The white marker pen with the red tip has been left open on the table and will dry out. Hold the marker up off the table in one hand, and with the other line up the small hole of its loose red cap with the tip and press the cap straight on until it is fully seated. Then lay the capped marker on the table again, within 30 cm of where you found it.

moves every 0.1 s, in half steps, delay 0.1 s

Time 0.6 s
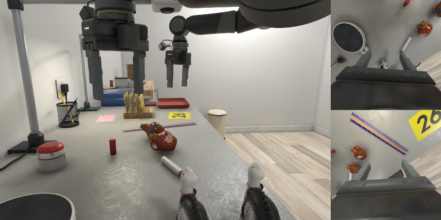C513 R511520454494600496556507582075e585459434 L476516356498600504570499571066e526478302

R497500499492470515471 L467546582506508506500
R499498498495470516500 L467546583506508506500
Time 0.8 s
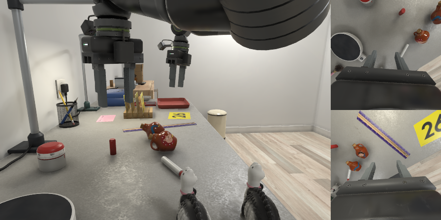C513 R510520454487599491543514589046e587460435 L471523368496600507573498568045e526481312

R501498497495470516500 L470546585506508506500
R501498496495470516500 L472546586506508506500
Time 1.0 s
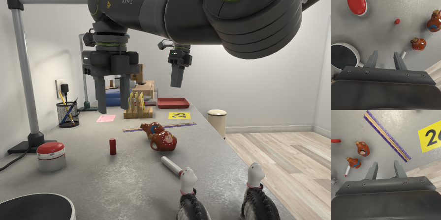C513 R510520454484598488534517593046e589463435 L469527375495599509575498566045e526483322

R503498495496470516500 L475544581505508509500
R503496495498468515500 L477540574505508509500
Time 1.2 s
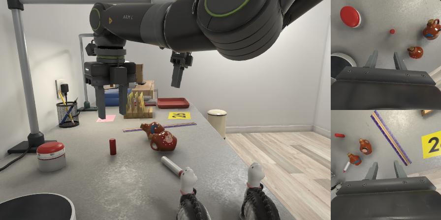C513 R510520454479597485522520596046e590465435 L466532384493599511577499564045e526482331

R505496494498468515500 L483530560504508507500
R504496492496470516500 L490520543504504505500
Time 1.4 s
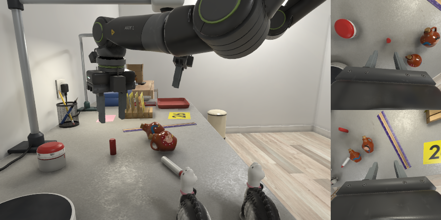C513 R510520453476595481508521597046e592467436 L463536391491599513579499561045e525481337

R506496492496470516500 L494510523503502503500
R508496491499470517500 L499502509
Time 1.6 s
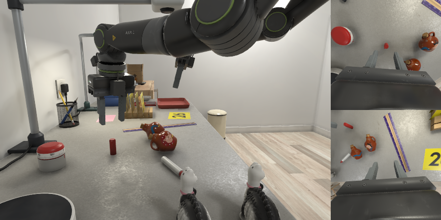C513 R510520452471593476492522597046e593468436 L462538395490599514580499561045e525481340

R510496491499470517500 L503498501501500502500
R510496491499470517500
